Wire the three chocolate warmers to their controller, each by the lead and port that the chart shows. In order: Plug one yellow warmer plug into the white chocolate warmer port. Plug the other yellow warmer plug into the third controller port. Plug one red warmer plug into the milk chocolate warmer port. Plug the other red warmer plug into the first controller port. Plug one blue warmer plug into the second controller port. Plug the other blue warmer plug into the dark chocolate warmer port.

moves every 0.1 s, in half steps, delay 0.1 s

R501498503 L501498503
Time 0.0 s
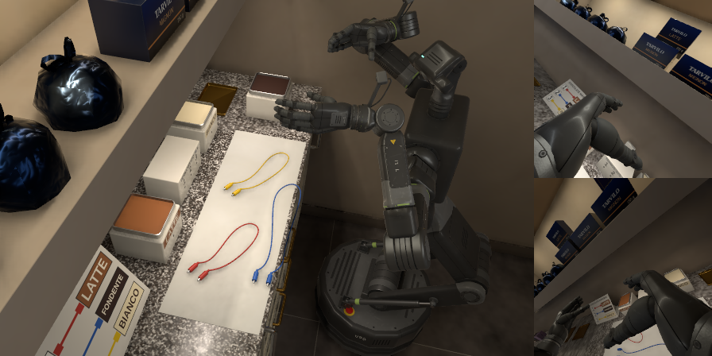C545 R565661537456520412410490543096t515488623i521606624m504606625r487607622l472604602e596700632 L523663478428516568569520569096t515512623i521394624m504394625r487393622l472396602e588713407

Rm500498500
Ri498500500m500481499r500489501l500498501
Ri496500500m500456485r500458494l502476507
Ri495500500m502444462r502436467l506446496
Rm502457456r503448447l507438468
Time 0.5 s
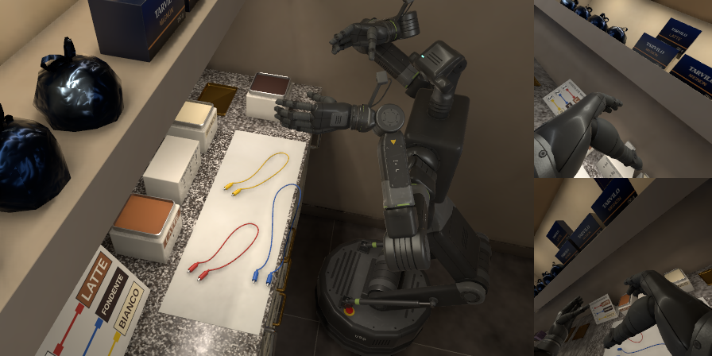C545 R565661537456520412410490543081t515488623i518606624m504563611r488565615l474579609e596700632 L523663478428516568569520569096t515512623i521394624m504394625r487393622l472396602e588713407

Ri498500500m502481467r502476454l504461454
Rr501496475l502487462
Rm500499493r500500493l500501484
Rm500500496l501500495
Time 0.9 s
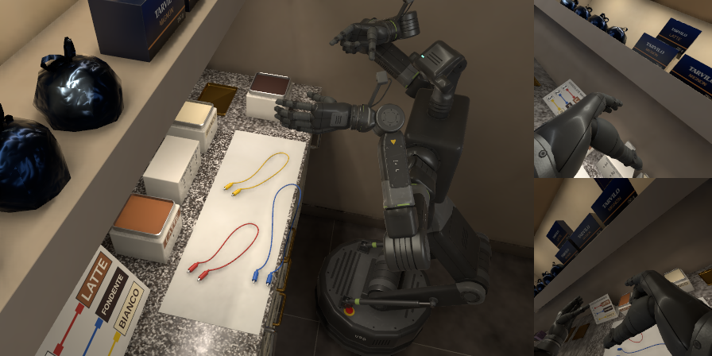C545 R565661537456520412410490543072t515488623i516605624m506544577r490540568l478539562e596700632 L523663478428516568569520569096t515512623i521394624m504394625r487393622l472396602e588713407

Rr500500498 B500502502
Rl500500498 B501508506
B501517511
Rl500500499 B502526517
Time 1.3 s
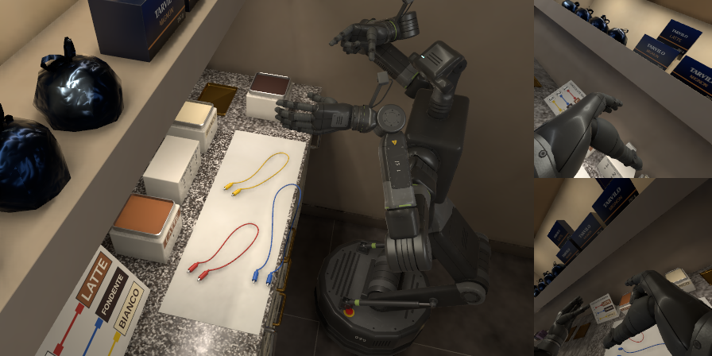C545 R564661534458519412409490541072t515488623i516605624m506544575r490540566l478539560e593700627 L523663474427516566568521570096t515512623i521394624m504394625r487393622l472396602e589714403

B502533522
B502539526
B502545530
B503550534
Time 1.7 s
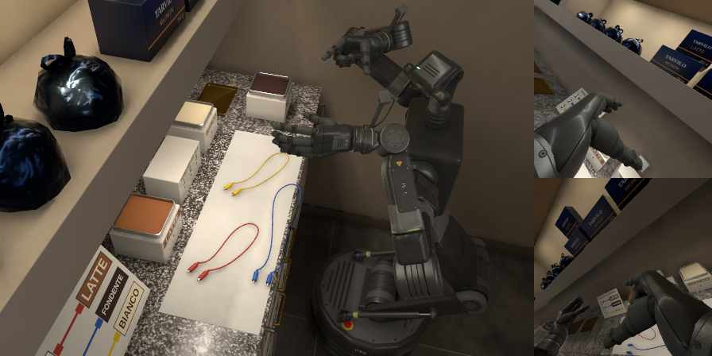C545 R555661508466520408406490533072t515488623i516605624m506544575r490540566l478539560e579700608 L520663444421516559561520576096t515512623i521394624m504394625r487393622l472396602e592714383

B503554537
B503558539
B503559539
B502560540
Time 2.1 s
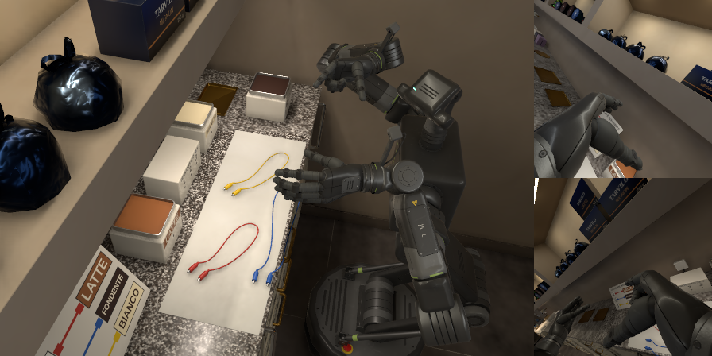C545 R548661474477520405403490521072t515488623i516605624m506544575r490540566l478539560e560700577 L520663406415516550552520583096t515512623i521394624m504394625r487393622l472396602e599714356

B502558539
R505498508 B503557539
B503554537
B502548533
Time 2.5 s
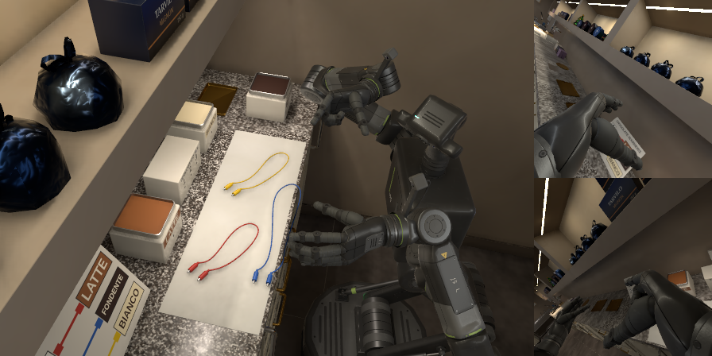C545 R545661440488520403401490510072t515488623i516605624m506544575r490540566l478539560e545700544 L526663370409516539542520589096t515512623i521394624m504394625r487393622l472396602e611713329

B502543529
B502537525
L501496508 B502530520
B502523515
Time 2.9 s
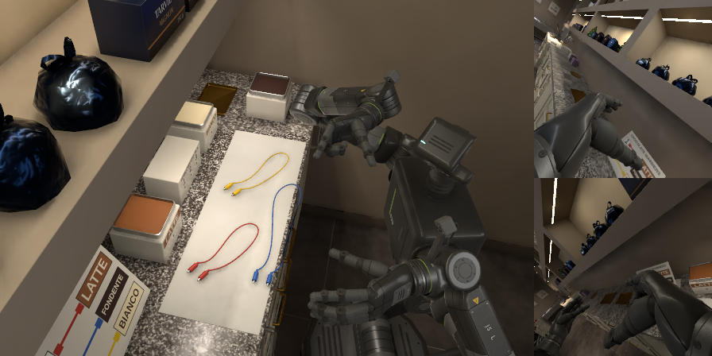C545 R546661422495520402401490503072t515488623i516605624m506544575r490540566l478539560e537700521 L531663351407516533536520591096t515512623i521394624m504394625r487393622l472396602e620713312

B501514510
B501506504
hold
hold
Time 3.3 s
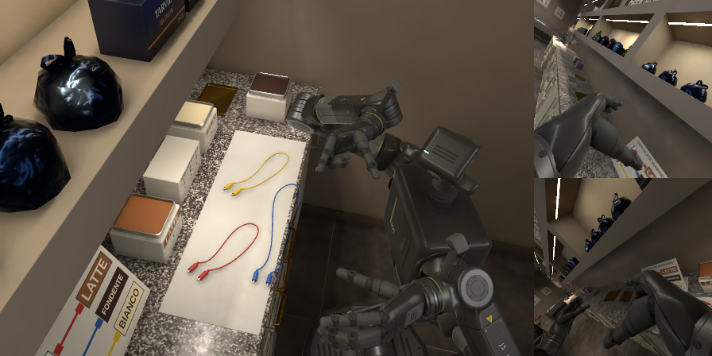C545 R546661417496520402401490502072t515488623i516605624m506544575r490540566l478539560e536700516 L532663346406516532534521592096t515512623i521394624m504394625r487393622l472396602e622712308

hold
hold
R500500497 L500500497 E499500
E487498
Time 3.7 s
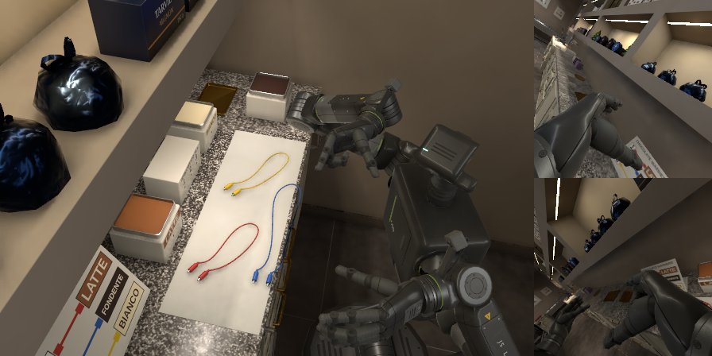C545 R546661417496520402401490501072t515488623i516605624m506544575r490540566l478539560e536700516 L532663345406516532534520592096t515512623i521394624m504394625r487393622l472396602e621714308

R499498507 E462495
E430491
E399487
E373484
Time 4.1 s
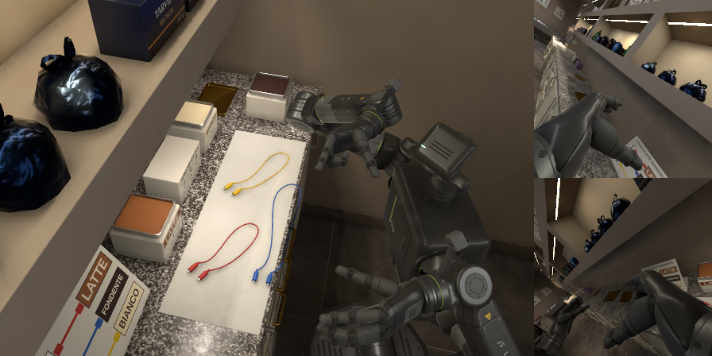C545 R546661417496520402401490502072t515488623i516605624m506544575r490540566l478539560e536700516 L532663346406516532534520592096t515512623i521394624m504394625r487393622l472396602e622713308

E357482
E351481
E356482
E373484
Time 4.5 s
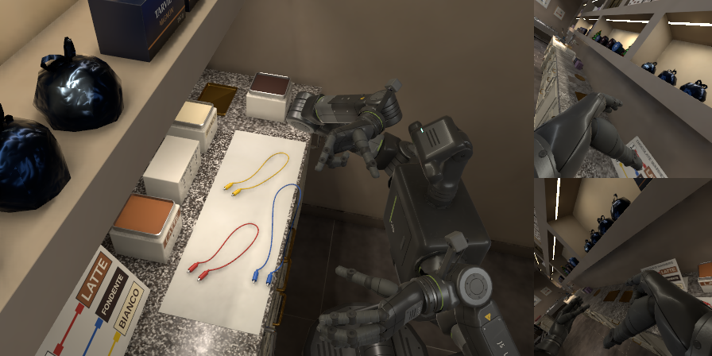C545 R546661417496520402401490502072t515488623i516605624m506544575r490540566l478539560e536700516 L532663346406516532534520592096t515512623i521394624m504394625r487393622l472396602e622713308

E398487
E432491
hold
hold
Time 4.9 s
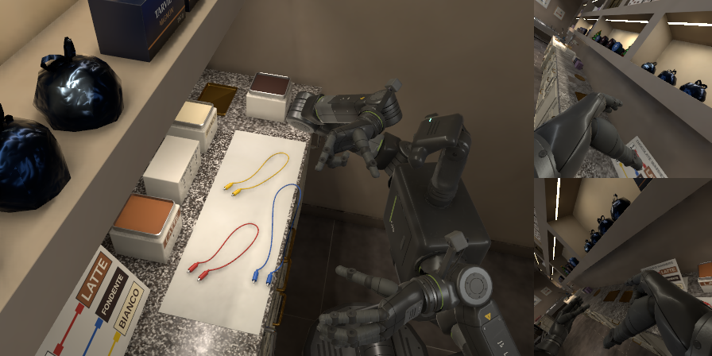C545 R546661417496520402401490502072t515488623i516605624m506544575r490540566l478539560e536700516 L532663346406516532534520592096t515512623i521394624m504394625r487393622l472396602e622713308

hold
hold
hold
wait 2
R491518519503504498500t500505501i499495501
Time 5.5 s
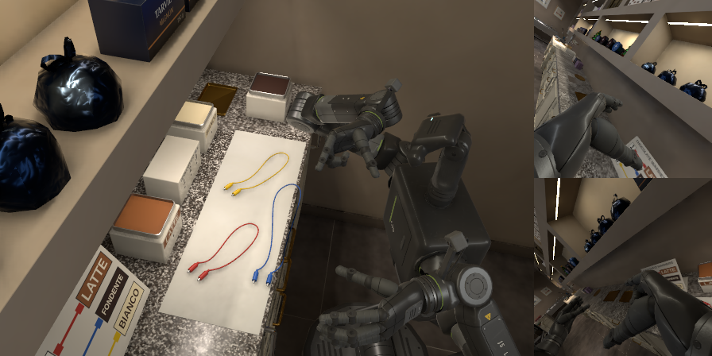C545 R546661417496520402401490502072t515488623i516605624m506544575r490540566l478539560e536700516 L532663346406516532534520592096t515512623i521394624m504394625r487393622l472396602e622713308

R482538536509506495500t500511501i499489501
R475550547512508493500t500511501i500489501
R475552552512510493500t500511500i500488497
R472562558515512494500t500510495i500487488
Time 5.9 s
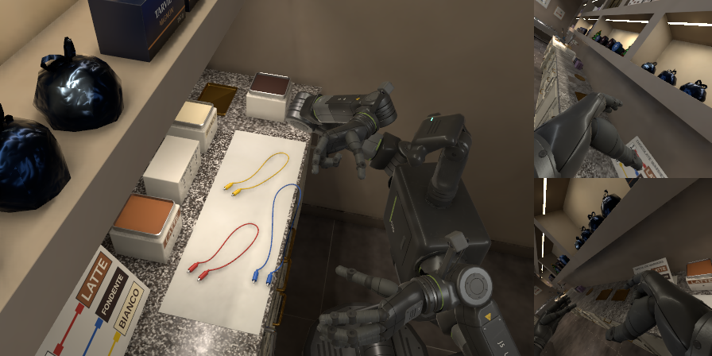C545 R541672426491528404400494507050t515501624i515590624m506544575r490540566l478539560e536705523 L532663346406516532534520592096t515512623i521394624m504394625r487393622l472396602e622713308

R467574566518512492500t500512488i501486483
R460584574522514490500t500512483i501489486
R458588578522516490500t501509486i502490493
R459588580522516490500t501511492i501490498
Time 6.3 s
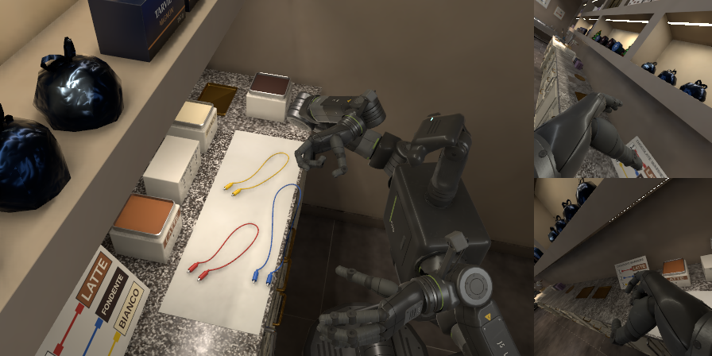C545 R534687439485540409401498515030t516515609i516575608m506544575r490540566l478539560e539715536 L532663346406516532534520592096t515512623i521394624m504394625r487393622l472396602e622713308

R459590580521516488500t501511498i501495500e536548574
R459590580521516488500t501511500i500495500
R458590578522516490500t500501499i500498499m500500499
R458590578523516489500t500504497i501491496m500500497r500501498l501500498
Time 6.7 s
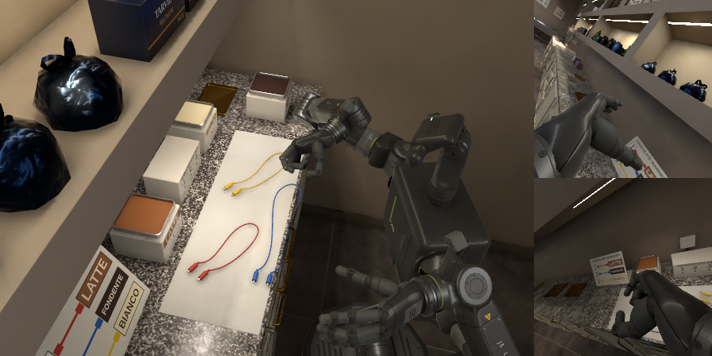C545 R525706455479553418404503526015t517526607i517568608m506544574r490540566l478539560e546725551 L532663346406516532534520592096t515512623i521394624m504394625r487393622l472396602e621714308

R458590578523516489500t500497500i500498500m501500500r500501500l501500500
R456588579522516490500t500502501m500500501
R458588578522516490500t500500501i500499501r500500501l500500501
R458590578521516488500t501510497i502491496m500500498r500500498l500500498
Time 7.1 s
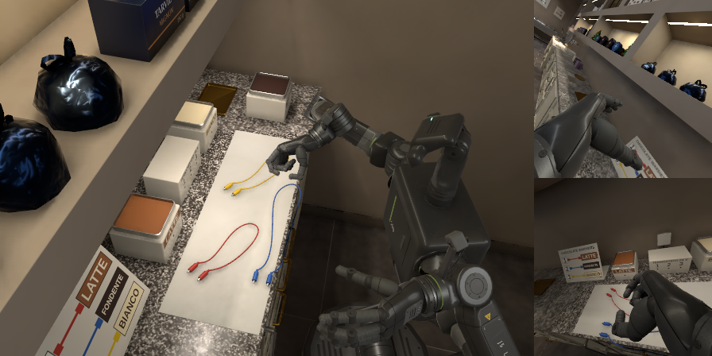C545 R516725471476567430407505537014t517526607i517566607m506544574r490541566l479539559e557734562 L532663346406516532534520592096t515512623i521394624m504394625r487393622l472396602e621714308

R458590578521516488500t500501500i500499500m500499500r500499500l499500500
R458592578522516490500i499503501m500500501l500500501
R456592579522516490500t500497502r500500501l500500501
R457590576522516490500e541512522
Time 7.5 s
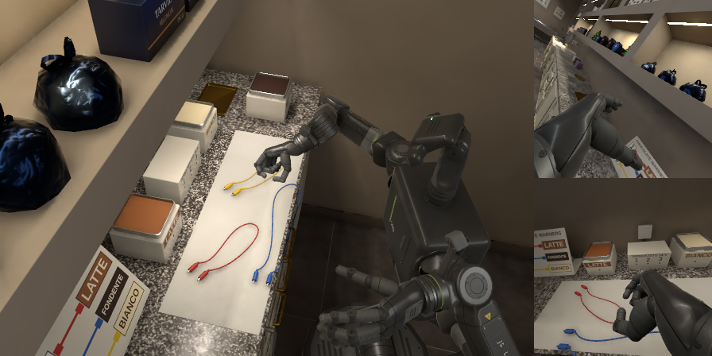C545 R507746489474579445413506549012t517528607i517566607m506544575r490540566l478539560e568739569 L532663346406516532534520592096t515512623i521394624m504394625r487393622l472396602e621714308

R455590577522516490500
R457590576522516490500
R457592576522516490500
R458588574522516490500
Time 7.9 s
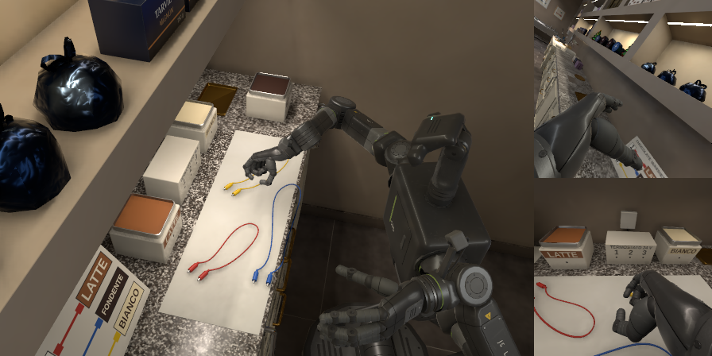C545 R498764504476588460419504558012t517528607i517566607m506544575r490540566l478539559e574742572 L532663346406516532534520592096t515512623i521394624m504394625r487393622l472396602e621714308

R459584573523516489500
R462574566523518489500
R467560554522516490500
R480534533515510494500
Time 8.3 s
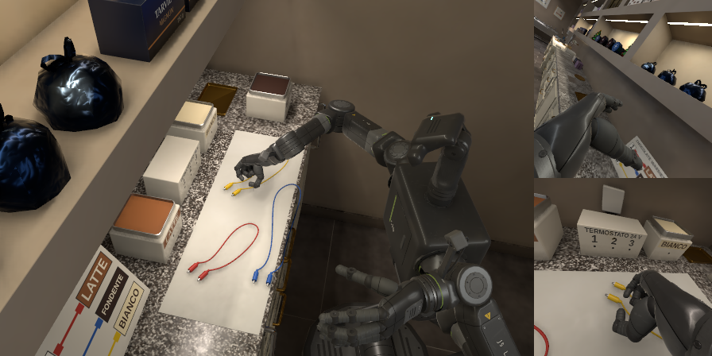C545 R491779517479595476426501567012t517528607i517566607m506544575r490540566l478539559e573746570 L532663346406516532534520592096t515512623i521394624m504394625r487393622l472396602e621714308

R491512512
hold
R500498500
hold
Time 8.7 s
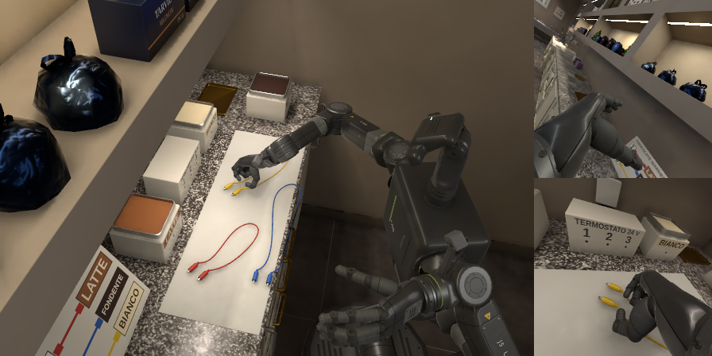C545 R491779518479595478426500568012t517528607i517566607m506544575r490540566l478539559e572746570 L532663346406516532534520592096t515512623i521394624m504394625r487393622l472396602e621714308

hold
R490514483498502501500
R482526469e472514480
R479532468
R483526480
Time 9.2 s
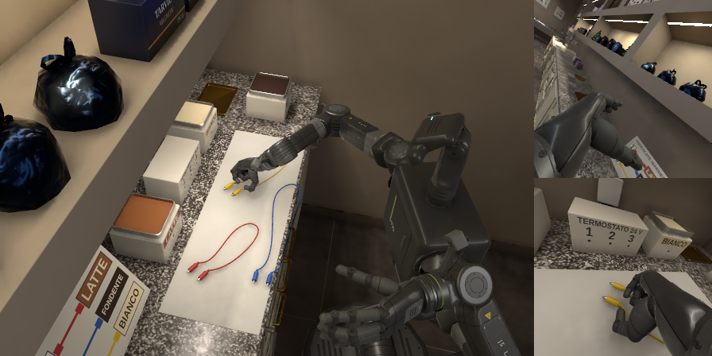C545 R488783514479595477427500568012t517528607i517566607m506544575r490540566l478539559e568749567 L532663346406516532534521592096t515512623i521394624m504394625r487393622l472396602e621713308

R494520490
R501512495
R506508494
R504506495499500498500
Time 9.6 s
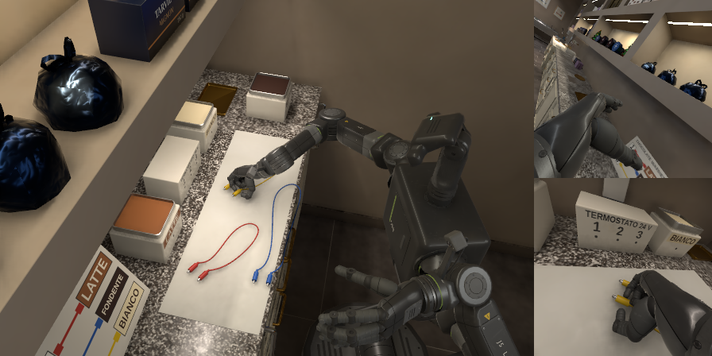C545 R487787512479595477427500568012t517528607i517566607m506544575r490540566l478539559e567750566 L532663346406516532534520592096t515512623i521394624m504394625r487393622l472396602e621714308

R503504498
hold
hold
hold
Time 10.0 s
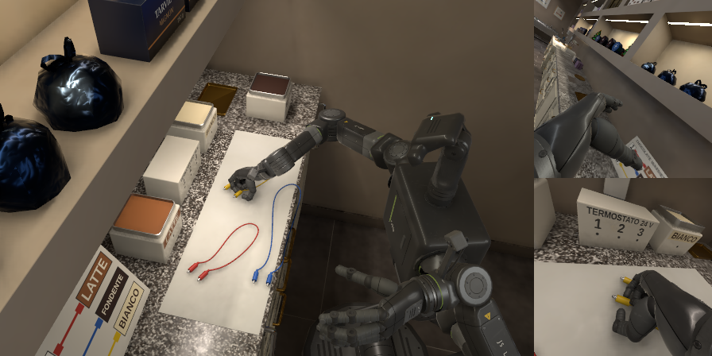C545 R488787512479595477427501568012t517528607i517566607m506544575r490540566l478539559e567750566 L532663346406516532534520592096t515512623i521394624m504394625r487393622l472396602e621714308

hold
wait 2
R498498501
hold
hold
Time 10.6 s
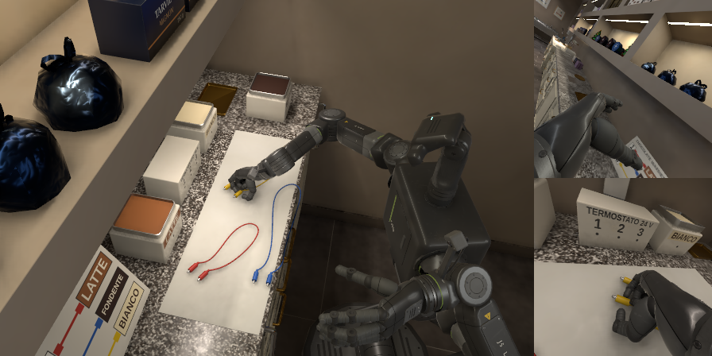C545 R488787512479595477427501568012t517528607i517566607m506544575r490540566l478539559e567750566 L532663346406516532534520592096t515512623i521394624m504394625r487393622l472396602e621714308

hold
hold
R501500502
R501504502
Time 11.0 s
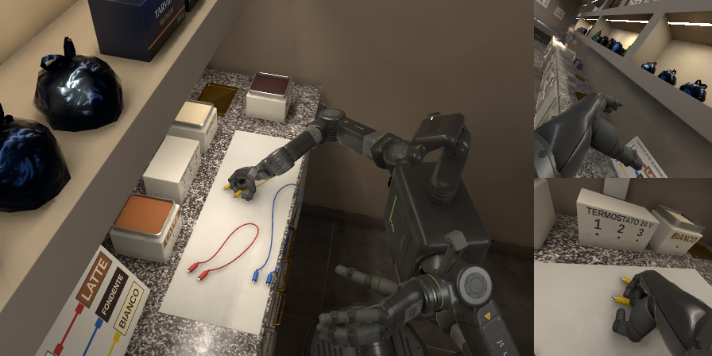C545 R488787512479595477427501568012t517528607i517566607m506544575r490540566l478539559e567750566 L532663346406516532534520592096t515512623i521394624m504394625r487393622l472396602e621714308

R501506502
R500506500
R500500500
R498498501
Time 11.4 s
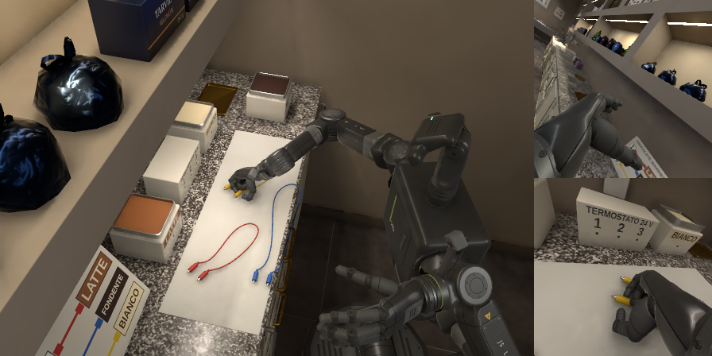C545 R488788512479595477427501568011t518528606i517566607m506544575r490540566l478539559e567751566 L532663346406516532534520592096t515512623i521394624m504394625r487393622l472396602e621714308

Rt500499500
hold
hold
hold
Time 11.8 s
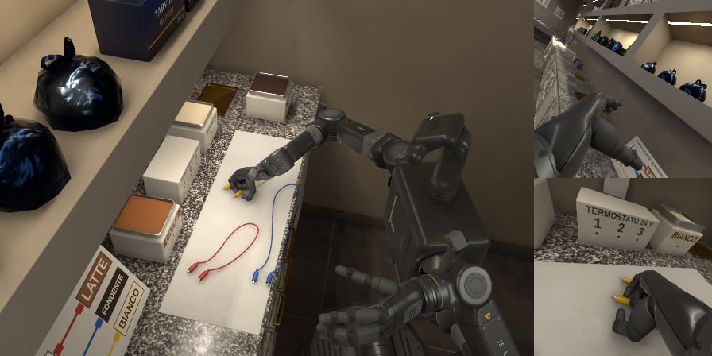C545 R488788512480595477427501568012t518528606i517566607m506544575r490540566l478539559e567751566 L532663346406516532534520592096t515512623i521394624m504394625r487393622l472396602e621714308

hold
hold
hold
hold
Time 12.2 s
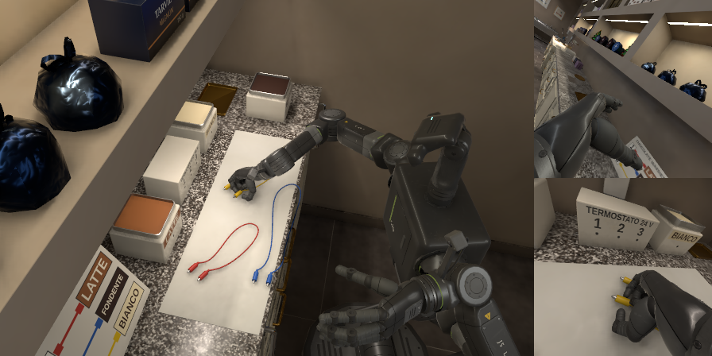C545 R488788512479595477427501568012t518528606i517566607m506544575r490540566l478539559e567751566 L532663346406516532534520592096t515512623i521394624m504394625r487393622l472396602e621714308

hold
hold
Rt500504500i500497500
Rt500505500i501495500
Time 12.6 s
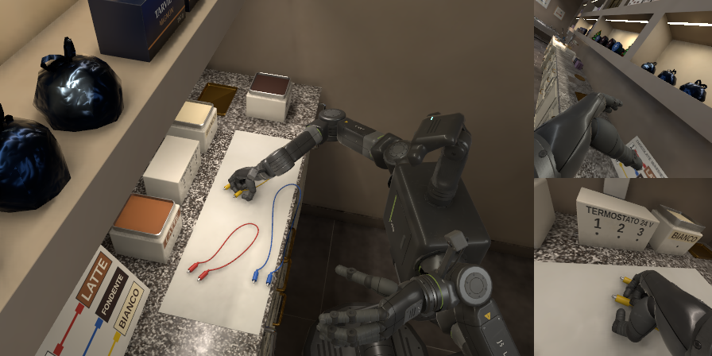C545 R488788512479595477427501568012t518528606i517566607m506544575r490540566l478539559e567751566 L532663346406516532534520592096t515512623i521394624m504394625r487393622l472396602e621714308

hold
Ri501495500
Ri500495500
Rt500501500i500495500
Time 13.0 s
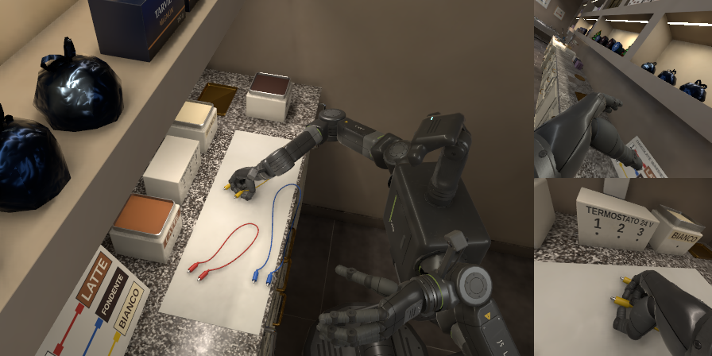C545 R488788512479595477427501568004t518533606i518560608m506544575r490540566l478539559e567751566 L532663346406516532534520592096t515512623i521394624m504394625r487393622l472396602e621714308

Ri499500500
Rt500502498i500498498m500500499
Rt501505497i501495497m500500497r500500497l501500497
Rt501507496i502492496
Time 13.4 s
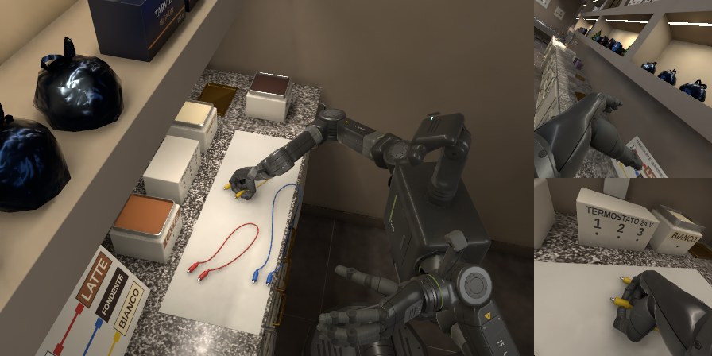C545 R488788512479595477427501568003t518533606i518559607m506544574r490540566l478539559e567751566 L532663346406516532534520592096t515512623i521394624m504394625r487393622l472396602e621714308

R499494503500502500500m500500497r500500497
R500476507498506501500t500508497i501492497m500500497r500500497l501501497
R496458514497512499500m500500497
R495448524495516499500m500500497r500500497
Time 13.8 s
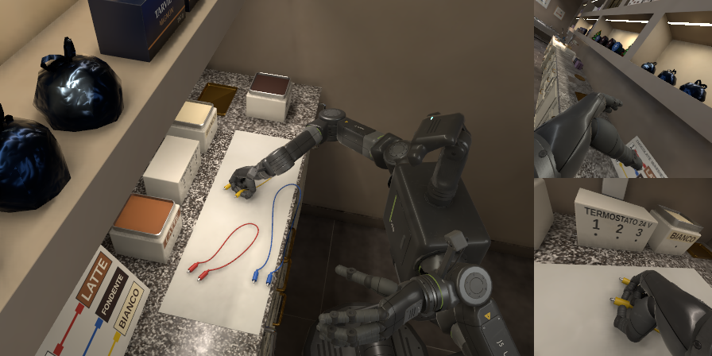C545 R487783513478595477430501571001t517534606i518557607m506544570r490540561l479540555e567749566 L532663346406516532534520592096t515512623i521394624m504394625r487393622l472396602e621714308

R492450537494520497500m500500497r500500497l500500498
R487454565491528496500
R482458587488536495500t501508496m500500497r500501497l500500498
R482464599488540495500
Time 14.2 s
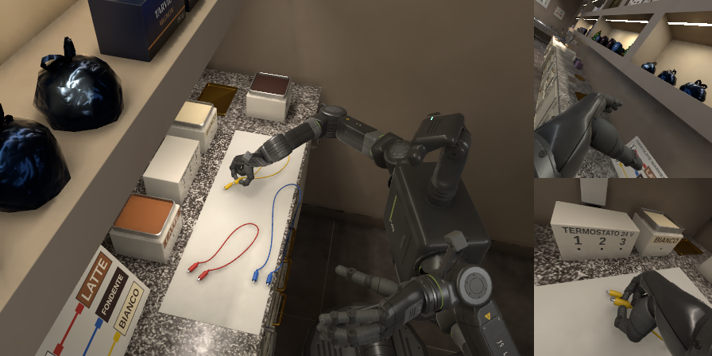C545 R485775522477594476441506581001t517534606i518557608m506544567r490540559l479540553e567746567 L532663346406516532534520592096t515512623i521394624m504394625r487393622l472396602e621714308

R482470603488542495500m500500497l500501499e511480510
R482478603488542495500e507482508
R479484603489542497500m500501498r499501499l500501499e503486505
R480494604488542495500e498492501
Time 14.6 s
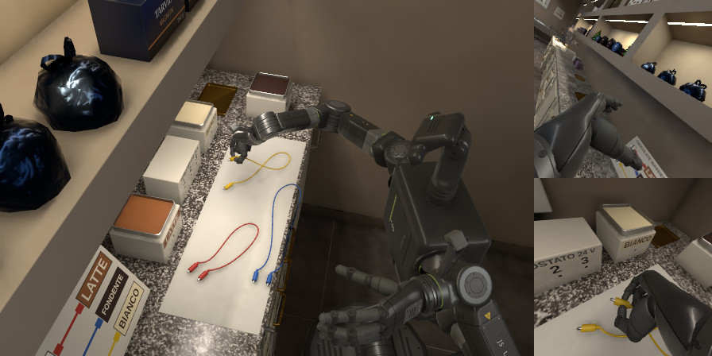C545 R481770542473593475467516593001t517534606i518557608m506544564r490541557l479541552e569743569 L532663346406516532534521592096t515512623i521394624m504394625r487393622l472396602e621714308

R480500604488544495500e494494497
R480508604488544495500r500502499
R480514600489542497500
R477522590491540496500
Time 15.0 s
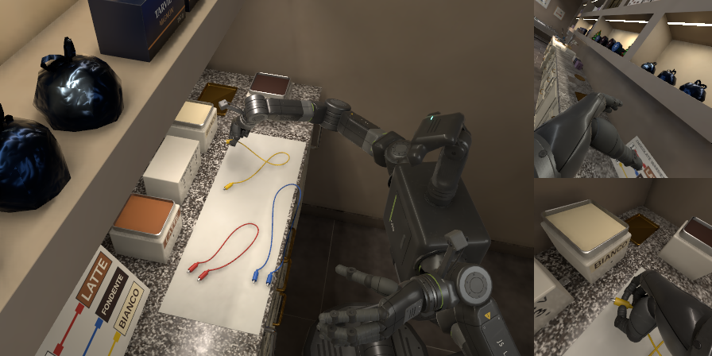C545 R477771566468591475500526597002t517534606i518557608m506545563r490543556l478541551e567742568 L532663346406516532534521592096t515512623i521394624m504394625r487393622l472396602e621714308

R474528574491536496500
R466532553492530498500
R465528532495522499500
R478516513500512500500
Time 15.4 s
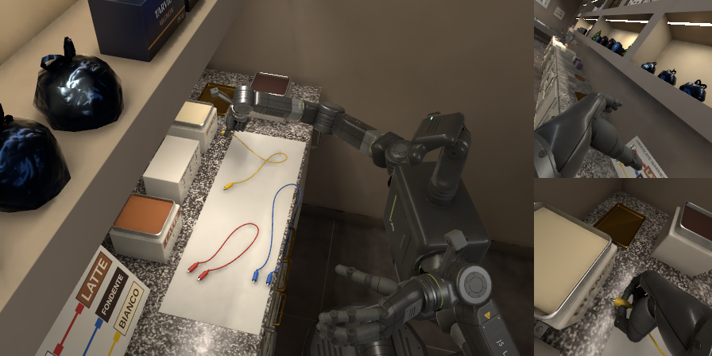C545 R470777578465591477521532592002t517534606i518557608m506545563r490543556l478541551e559743562 L532663346406516532534521592096t515512623i521394624m504394625r487393622l472396602e621714308

hold
hold
R502498499500500500500
hold
